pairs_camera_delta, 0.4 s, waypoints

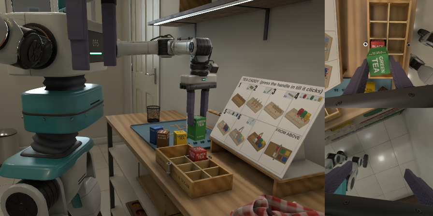R -114 -83 448, -1 98 21, -11 21 -97, 128. L 124 46 914, -2 98 22, -85 10 -52, 46. Base. Camera 432, 1 -98 -21

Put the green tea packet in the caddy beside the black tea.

R: position x=+0 y=+1 z=+0 rotation rx=+0.1 ry=+0.0 rz=+0.0 | L: position x=+28 y=+39 z=-52 rotation rx=-0.4 ry=+8.8 rz=+1.6 grip=-2 | base forward=+0 left=+0 turn_left=+0.0
